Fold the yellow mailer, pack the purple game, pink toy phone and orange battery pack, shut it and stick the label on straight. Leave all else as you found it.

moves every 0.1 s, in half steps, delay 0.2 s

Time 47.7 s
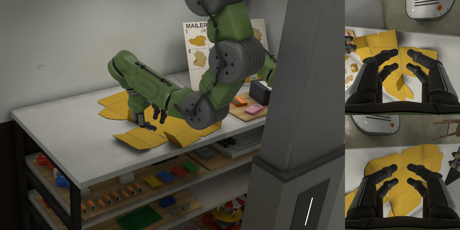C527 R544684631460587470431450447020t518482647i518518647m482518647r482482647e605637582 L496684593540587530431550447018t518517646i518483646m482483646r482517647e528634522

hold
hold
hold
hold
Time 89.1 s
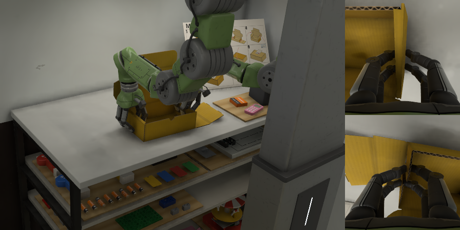C527 R526700647494600507428500431000t518504641i518517644m482506641r482492641e590637595 L477703620510599505417512445007t518513645i518489645m482489645r482513645e510632550

Lt500502500i500498500m500498500r500502500
Lt500506500i500494500m500494500r500506500
Lt500506501i500492501m500491501r500506501
Lt500505501i500491501m500491501r500506501
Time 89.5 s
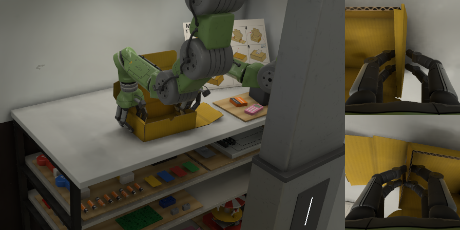C527 R526700647494600507428500431000t518504641i518517644m482506641r482492641e590637595 L477703620510599505417512445014t518516645i518485645m482486645r482515645e510632550

Lt500503501i500492501m500492501r500504501
L503498497499500503500t500502501i500494502m500494502
L507484492492500510500
L510464489487500519500i500499501m500499501
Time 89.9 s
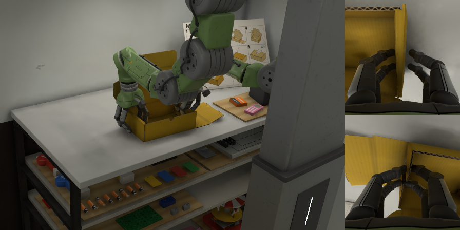C527 R526700647494600507428500431000t518504641i518517644m482506641r482492641e590637595 L477703620510599505417511445030t518521646i518475646m482475646r482521646e510632550

L507436492491500515500i500501500m500502500
L500420496496500506500i500503500
L484434490i500504499m500504499
L475462483i500504499m500505499
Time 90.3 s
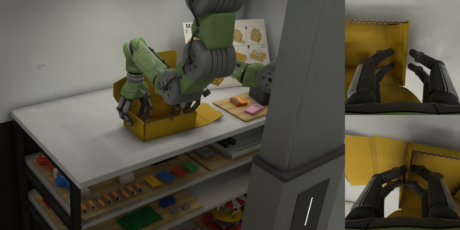C527 R526700647494600507428500431000t518504641i518517644m482506641r482492641e590637595 L478689618499600499416499445031t518522647i518474647m482474647r482521646e513630549

L483490486
L493510494
L500516500i500501500
L503518501
